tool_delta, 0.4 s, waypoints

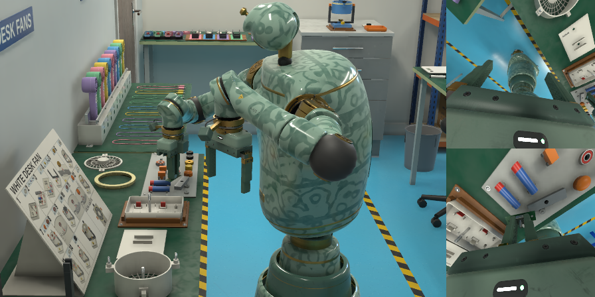R -145 744 1862, -1 100 1, 47 0 88, 15. L 17 566 1383, 0 100 1, -64 -1 77, 110. Base. Camera 807, 0 33 94, 100 -1 0

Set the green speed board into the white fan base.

R438406497501500458485 L500500500500500500500 B500500500
